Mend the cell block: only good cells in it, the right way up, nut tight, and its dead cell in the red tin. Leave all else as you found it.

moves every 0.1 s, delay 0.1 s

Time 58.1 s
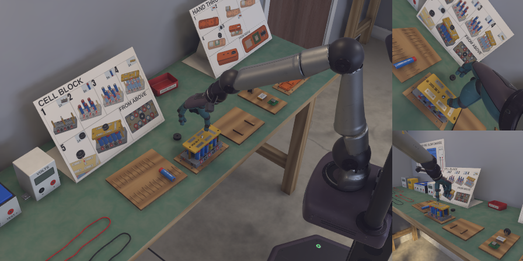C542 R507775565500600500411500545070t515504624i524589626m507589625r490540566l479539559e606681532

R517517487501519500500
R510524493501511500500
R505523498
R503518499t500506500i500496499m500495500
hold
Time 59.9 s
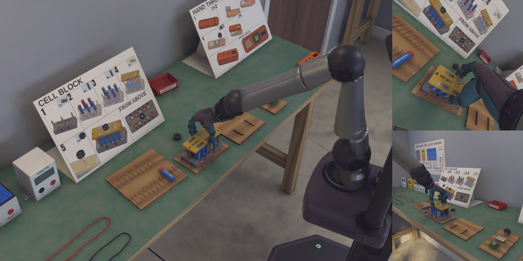C542 R512784560499600501423499564053t515513624i524581625m506581625r490540560l479540554e604681523

Rr500501497l500501498
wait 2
R501493500r499501498l500501499
R501486500
R499478499
R495477498r500502499l500501499
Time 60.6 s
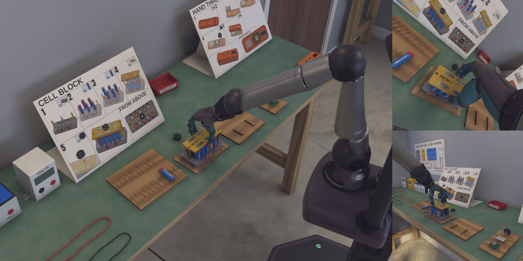C542 R512783560499600501423499564053t515513624i524581625m506581625r490542557l478541552e605680523

R485481494500501500500
R473489489
R456495482500502500500
R443498476500502500500
R435499473500502500500
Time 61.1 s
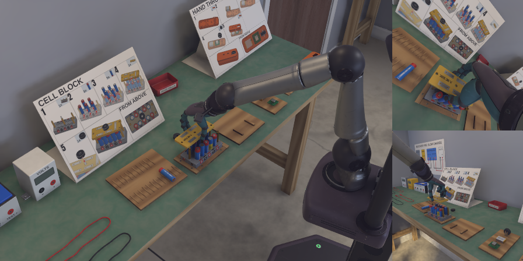C542 R504776557500600501424499565053t515513624i524581625m506581625r490543556l478542551e602681523

R433500472500502500500
R434500472500503501500
R438502474
R447511478500502501500
R457523482
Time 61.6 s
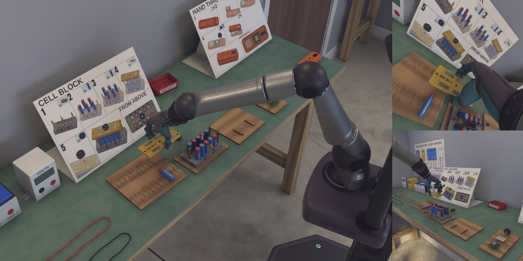C542 R474776545500600501427499568053t515513624i524581625m506581625r490543556l478542551e579692518

R472537488
R485545493500501501500
R496542498
R500535500
R502524501
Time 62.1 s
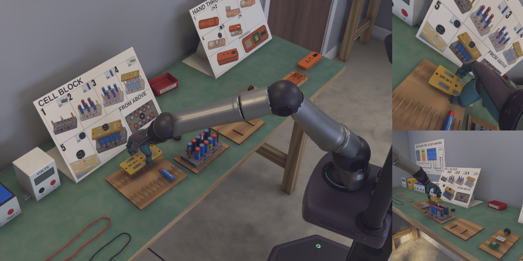C542 R462793540500600501428499569053t515513624i524581625m506581625r490543556l478542551e564706514

R501516501
R501508501
hold
hold
R502500500t502517498i499491499m500491499
